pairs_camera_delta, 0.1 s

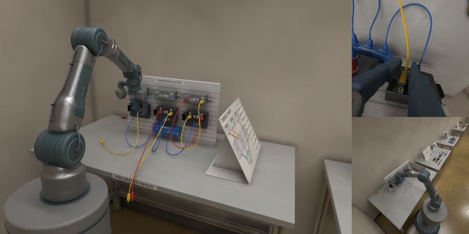R -208 -25 1476, 7 85 52, -92 -15 37, 22. Base. Camera 593, 3 -95 -31

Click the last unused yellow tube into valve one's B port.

position x=+1 y=+0 z=+2 rotation rx=+1.8 ry=+0.3 rz=-0.7 | base forward=+0 left=+0 turn_left=+0.0
